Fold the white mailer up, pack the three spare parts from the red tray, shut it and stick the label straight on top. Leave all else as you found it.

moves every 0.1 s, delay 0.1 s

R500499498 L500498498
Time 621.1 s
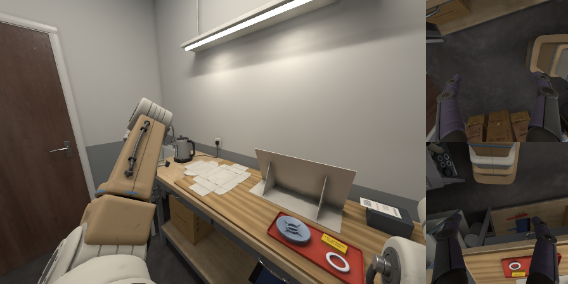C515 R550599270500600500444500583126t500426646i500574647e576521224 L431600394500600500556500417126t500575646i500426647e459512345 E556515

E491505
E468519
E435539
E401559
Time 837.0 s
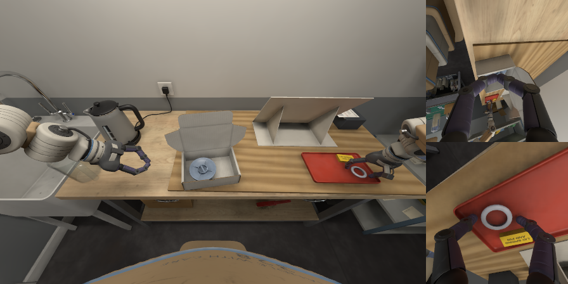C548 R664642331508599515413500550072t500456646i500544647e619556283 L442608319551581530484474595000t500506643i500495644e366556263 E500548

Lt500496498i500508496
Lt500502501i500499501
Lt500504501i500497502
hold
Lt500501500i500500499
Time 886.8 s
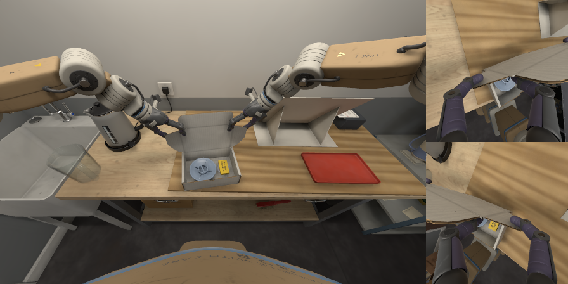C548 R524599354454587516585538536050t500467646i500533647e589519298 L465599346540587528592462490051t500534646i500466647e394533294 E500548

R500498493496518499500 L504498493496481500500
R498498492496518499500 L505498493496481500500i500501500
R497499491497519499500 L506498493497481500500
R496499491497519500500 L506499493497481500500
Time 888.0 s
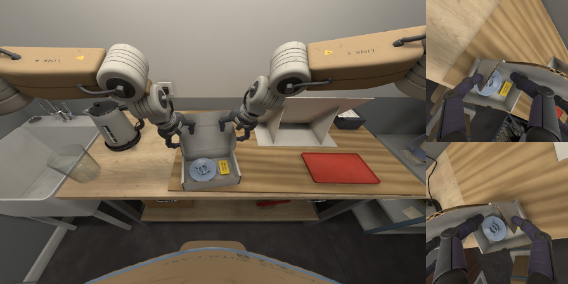C548 R517599347475590534585538463051t500467646i500534646e580516299 L474599341515591540571462559050t500533646i500466646e415523300 E500548

Ri500497500 Li500503500
Rt500497500
R499499499500500502500 L500498499500500499500
R501497498501500508500i500497500 L498497498503500492500t500501500
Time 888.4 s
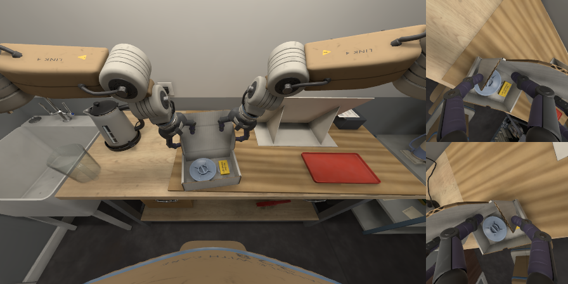C548 R517599347475590534585538463052t500466647i500534646e580516299 L474599341514591540571462560051t500534646i500467647e415523300 E500548

R504496498502500515500 L496496497506500486500
R506496498502500519500 L495496496507500483500
R506496498502501520500t500503499i500495499 L496496496508500482500t500499500
R505496498502501520500t500508498i500489498 L496496496508499482500
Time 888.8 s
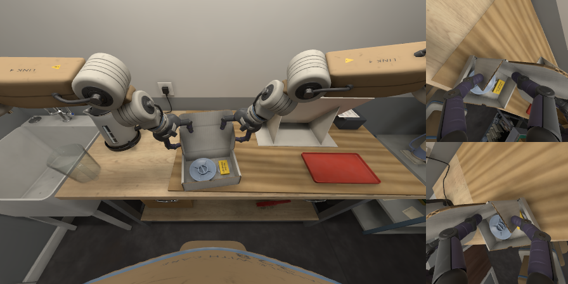C548 R518598347459584536576554464053t500464646i500534647e593521297 L473598340529584546563447557052t500535646i500467647e402527296 E500548

R505496498503500520500t500512497i500483496e537524487 L495497496507499481500
R505497498503500519500t500499500i500501500 L495497497507500482500
R505497498502500519500i500506501 L495497497508500482500
R505497498501500519500t500494502i500510502 L495497497507499481500
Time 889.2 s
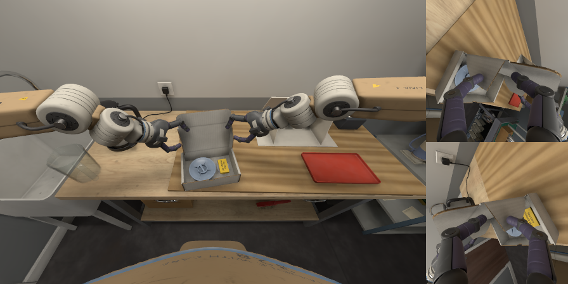C548 R519597346435565540555576465042t500470645i500528646e612534290 L472597340551566556543424549051t500534646i500467647e381542284 E500548

R506499499500501520500 L495498497505499481500
R507500499498502520500i500503501 L495498498504499480500i500503499
R507500500497502520500 L495498499503499480500
R506500500496501519500 L495499499502498480500
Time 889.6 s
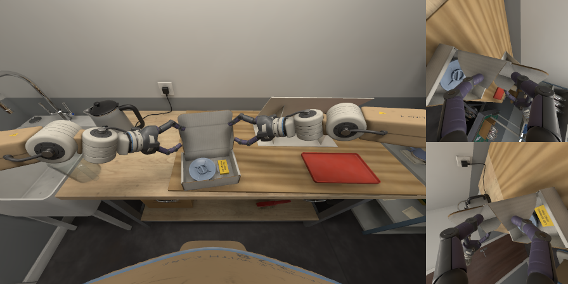C548 R522596347420545541531588463053t500467646i500536647e620546284 L469596339565546560520413544050t500534646i500467646e372553272 E500548

R506501500496501519500i500499500 L495500499501498480500
R504501500494502517500 L495500499499498482500i500502500
R504501501491503515500i500498500 L495500500496497483500
R503500502487503511500i500497500 L497500502491497485500
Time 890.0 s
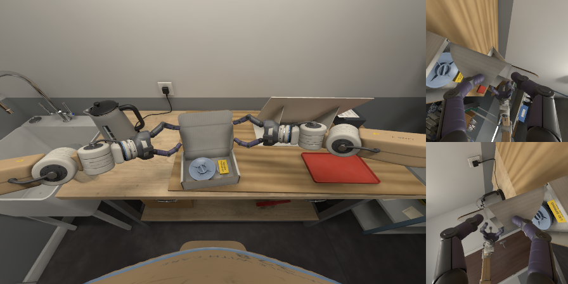C548 R524596347412527540507589456053t500467646i500536647e622554281 L467596339573528562495411545049t500534646i500468646e370560266 E500548

R502501503484503508500 L498501502487497487500i500500501
R501501503482503507500i500497500 L498501502485497488500
R501502503482503506500i500497500 L497501503484497490500
R500501503482502504500 L498501503483498492500i500499500
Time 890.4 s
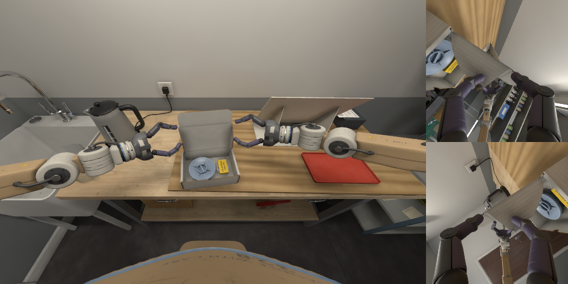C548 R525597349411525538494576435051t500467646i500534647e621556281 L466597341575525561476424561049t500534646i500469647e370560266 E500548

R499502503482500501500i500498499 L500501503483500494500
R499502503482498499500 L501502503483503496500e504489512
R499502503481496498500 L501502504482504497500i500498500
R498502503481496498500 L501502504481504497500
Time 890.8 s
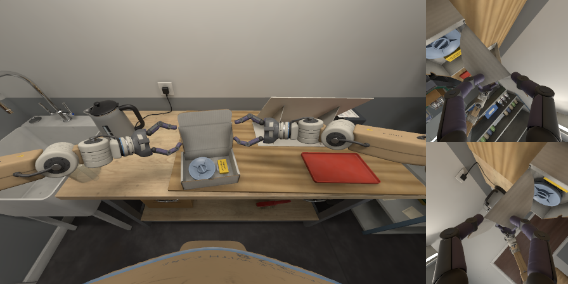C548 R525599351410533529494556417048t500467646i500531646e617553286 L466599342579533552472444578049t500534646i500469646e371556270 E500548

R497502503482496497500i500501500 L501502504481504498500
R495501502487492495500 L504502503486508501500i500498501
R493501501492487493500i500502501 L506501503490513504500
R492500501495484492500 L508500503492516506500i500498501
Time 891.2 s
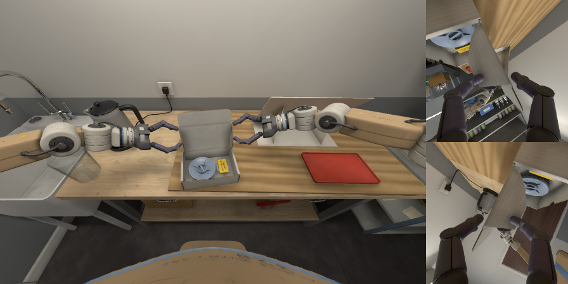C548 R523600352410543511506535407048t500467646i500531646e608549293 L467600344583543534480465592050t500534646i500467646e375553277 E500548

R492500501496484492500i500502501 L508499503494515506500
R494499499498490494500i500502501 L506498501497510505500
hold
hold
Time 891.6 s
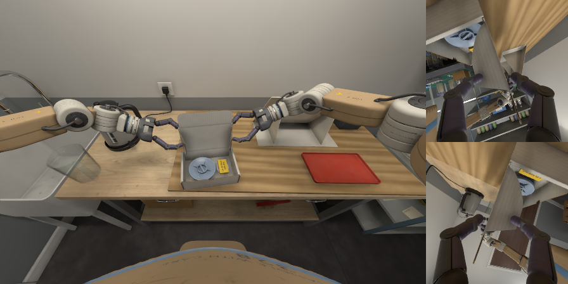C548 R521601352414551493524529407050t500467646i500533647e597545298 L469601344585551516498472596052t500534646i500466647e381549283 E500548

L501499498500500500500
L501499499
R500499499 Li500501500
Rt500506500i500494500 L501499499t500493500i500507500
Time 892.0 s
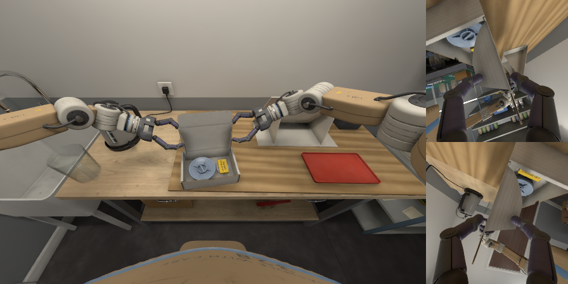C548 R521601352414551493525529408051t500467646i500534647e597544299 L469601344584551516499472596052t500534646i500466647e382549284 E500548

R498500496500502501500t500512500i500487500 L504500497501498499500t500487500i500513500
R495501494502504502500t500512500 L507501496503496499500t500487499i500513499
R491500495508506504500t500503500i500487499 L510500497508494499500t500496499i500513499
R488498496513507505500t500497499i500486499 L513499499513492499500t500497499i500505498
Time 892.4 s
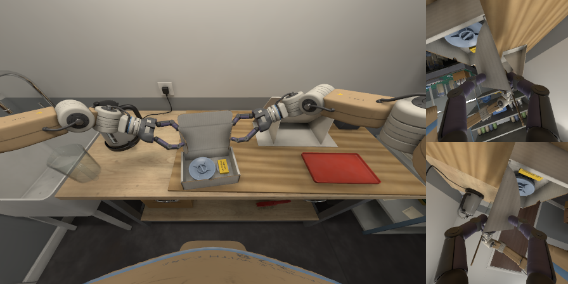C548 R520601351414550496522530407035t500476647i500527648e599545297 L470601344584550519497470595035t500525647i500473647e381550283 E500548

R488498497514506505500t500506498i500492497 L514498501515494499500t500493498i500508497
R489499499514504504500t500509498i500494497e507508495 L512499502515496500500t500494498
R491500501512502503500t500510498i500496497 L510500503512498500500t500493498i500507498
R492500501508500502500t500506499i500494498 L507500503508500500500t500494499i500508498
